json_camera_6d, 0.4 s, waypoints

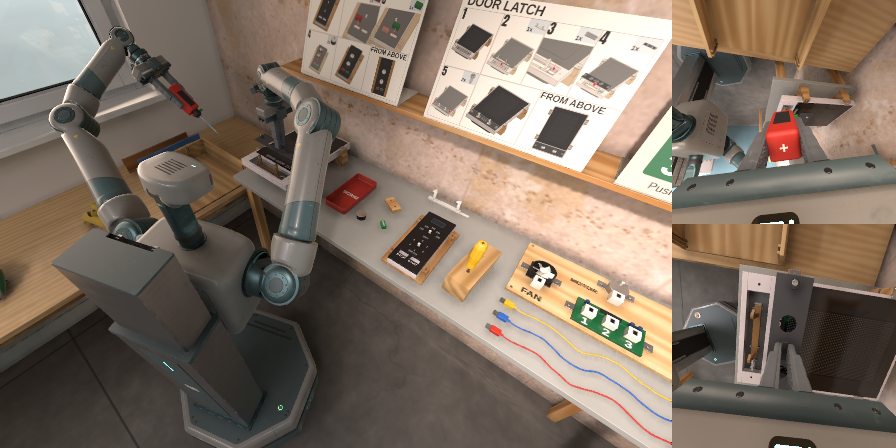R -218 -310 1198, -1 69 72, 65 -55 53, 11. L -567 -458 1154, 66 67 35, 35 -68 64, 42. Base. Camera 1654, 0 -69 -72
{"right": {"position": [-0.218, -0.310, 1.198], "rotation": [-0.763, -0.468, 0.445, 0.646, -0.546, 0.534], "gripper": 0.011}, "left": {"position": [-0.567, -0.458, 1.154], "rotation": [-0.665, 0.304, 0.682, 0.349, -0.681, 0.644], "gripper": 0.042}, "base": [0.000, 0.000, 0.000]}

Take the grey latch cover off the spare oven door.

{"right": {"position": [-0.181, -0.305, 1.264], "rotation": [-0.763, -0.470, 0.444, 0.646, -0.553, 0.526], "gripper": 0.000}, "left": {"position": [-0.568, -0.459, 1.152], "rotation": [-0.663, 0.306, 0.683, 0.350, -0.680, 0.645], "gripper": 0.032}, "base": [0.000, 0.000, 0.000]}
